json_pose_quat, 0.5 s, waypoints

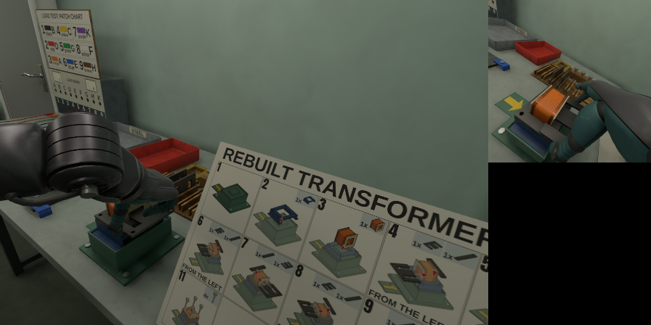R 647 -217 102, 1 27 -96, 99 11 5, 93, tips 16 -3 121, 24 128 105, 3 103 123, -9 31 78, -18 32 70. Base. Camera 416 -563 402, 79 45 -42, 53 -84 8
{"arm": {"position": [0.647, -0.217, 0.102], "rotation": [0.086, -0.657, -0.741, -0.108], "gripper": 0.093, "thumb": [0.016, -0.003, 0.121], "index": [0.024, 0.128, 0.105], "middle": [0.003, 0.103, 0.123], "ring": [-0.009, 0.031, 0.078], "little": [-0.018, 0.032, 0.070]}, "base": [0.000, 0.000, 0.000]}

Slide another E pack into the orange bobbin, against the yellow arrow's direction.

{"arm": {"position": [0.648, -0.191, 0.103], "rotation": [0.087, -0.657, -0.741, -0.110], "gripper": 0.087, "thumb": [0.015, 0.002, 0.121], "index": [0.024, 0.127, 0.105], "middle": [0.004, 0.092, 0.124], "little": [-0.018, 0.032, 0.071]}}
